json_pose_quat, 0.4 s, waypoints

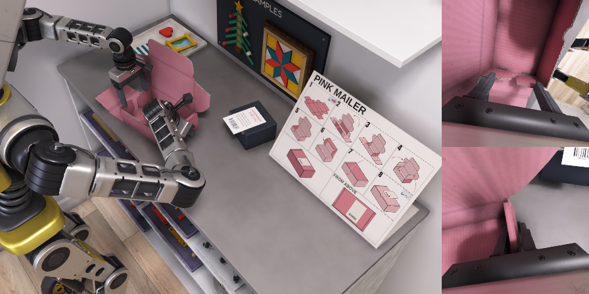R 503 -103 24, 54 4 -84, 11 -99 3, 21. L 452 101 82, 1 -7 -100, -100 -9 0, 81. Base. Camera -92 -868 1090, 45 46 -77, 71 -70 -1
{"right": {"position": [0.503, -0.103, 0.024], "rotation": [0.003, -0.957, -0.057, -0.285], "gripper": 0.021}, "left": {"position": [0.452, 0.101, 0.082], "rotation": [0.024, 0.738, -0.674, 0.026], "gripper": 0.081}, "base": [0.000, 0.000, 0.000]}

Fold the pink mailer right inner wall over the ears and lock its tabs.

{"right": {"position": [0.505, -0.100, 0.017], "rotation": [0.015, -0.955, -0.045, -0.292], "gripper": 0.014}, "left": {"position": [0.449, 0.104, 0.062], "rotation": [0.022, 0.735, -0.677, 0.020], "gripper": 0.082}}
